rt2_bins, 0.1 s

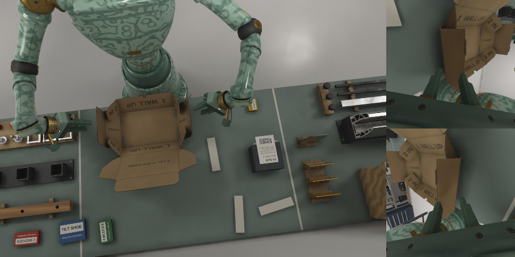R 440 -225 139, -8 68 -73, 28 -69 -67, 34. L 447 233 139, -9 -67 -73, -31 -68 66, 34. Base. Camera 777 156 1160, -24 4 -97, 16 99 0

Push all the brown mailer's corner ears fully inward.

0 128 133 134 117 118 149 146 128 123 133 137 117 106 146 128 128 128
